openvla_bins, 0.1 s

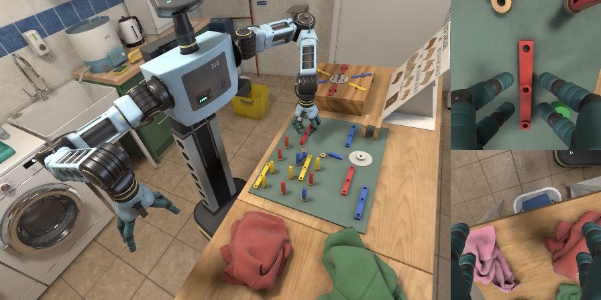R -187 186 623, 19 71 68, 71 -58 40, 112, tips 19 -66 131, 19 66 131, -19 66 131, -19 -66 131. L 345 -88 1062, 19 71 68, -84 -25 49, 25, tips 19 21 131, 19 -20 131, -19 -20 131, -19 20 131. Base. Camera 776, -19 -71 -68

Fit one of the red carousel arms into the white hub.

128 128 128 128 128 128 255 128 128 128 128 128 128 128 128 128 128 128 128 129 132 131 128 128 128 57 128 128 128 128 128 128 128 128 128 128 128 128 128 128 128
